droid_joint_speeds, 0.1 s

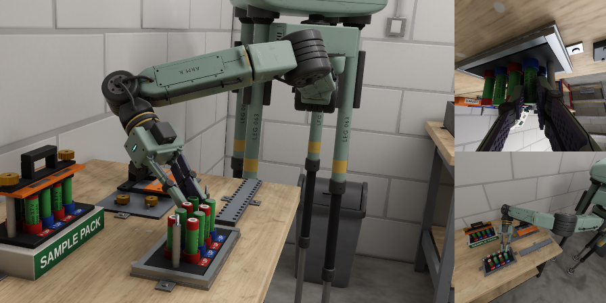R joints 18 109 111 79 107 107 53, 728 -374 872, 63 48 -62, -61 79 -1, 17. Torso joints 580. Base. Camera 1518 -432 1165, -96 15 -25, 14 99 6

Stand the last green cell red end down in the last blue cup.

[0.00, 0.00, 0.00, 0.00, 0.00, 0.00, 0.00, 0.73, 0.000, 0.000, 0.000, 0.00]
